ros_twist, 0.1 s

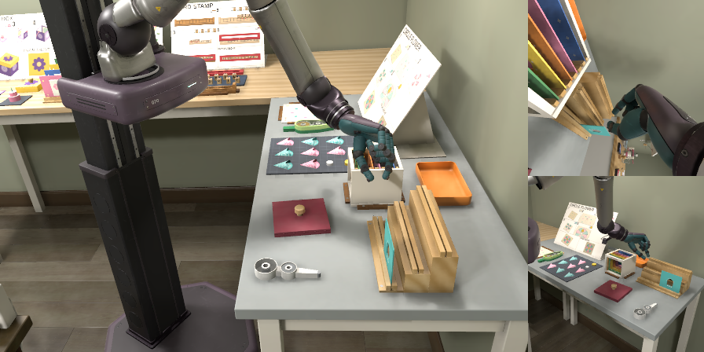R 625 129 145, 44 -58 -68, 87 47 15, 7, tips 15 32 124, 15 62 126, 6 44 74, -10 40 66, -22 39 60. Base. Camera 981 -693 669, -54 67 -50, 81 59 -8

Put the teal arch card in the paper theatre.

twist: {linear: {x: 0.138, y: -0.191, z: -0.009}, angular: {x: -0.03, y: -0.04, z: 0.03}}
gripper: {position: 0.007}
thumb: {thumb_x: 0.000, thumb_y: 0.000, thumb_z: 0.000}
index: {index_x: 0.000, index_y: 0.000, index_z: 0.000}
middle: {middle_x: 0.000, middle_y: 0.000, middle_z: 0.000}
ring: {ring_x: 0.000, ring_y: 0.000, ring_z: 0.000}
little: {little_x: 0.000, little_y: 0.000, little_z: 0.000}
cmd_vel: {linear: {x: 0.000, y: 0.000}, angular: {z: 0.00}}
